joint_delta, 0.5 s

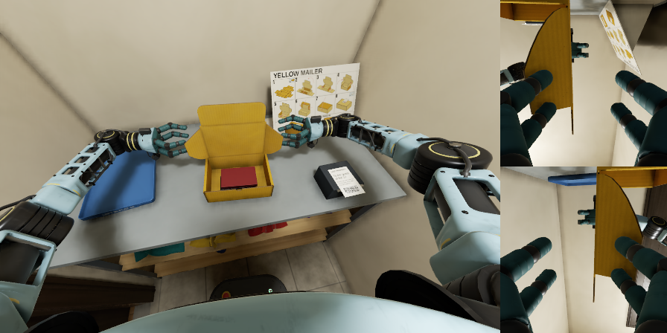R joints 77 43 -103 52 6 76 -22, 585 -176 990, 8 99 -11, -100 8 1, 58, tips 19 -37 131, 19 37 131, -19 37 131, -19 -37 131. L joints 54 40 -53 51 -32 80 -7, 585 179 990, 9 -99 -10, 100 9 0, 58, tips 19 37 131, 19 -37 131, -19 -37 131, -19 37 131. Torso joints 700. Base. Head -6 52. Camera 131 -8 1392, 61 -6 -79, -10 -99 0

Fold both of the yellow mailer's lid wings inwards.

R504527502584498441495490t500505500i500495500m500495500r500505500 L485506496560497470513489t500495501i500505500m500505500r500495500 B500500500
